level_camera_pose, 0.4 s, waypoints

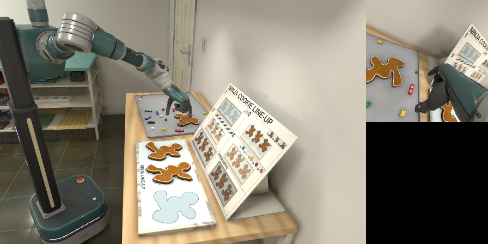R 5 456 946, 0 100 -1, 98 0 -18, 60, tips 15 -4 125, 15 97 125, 6 44 74, -10 41 66, -22 39 60. Base. Camera 554, 2 46 89, 100 -5 0
R501614487500600499598500482060t500500500i500500500m500500500r500500500l500500500 B500500500

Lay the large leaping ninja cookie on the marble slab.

R506617507500600500596500529059m500500499r500500499l501500500
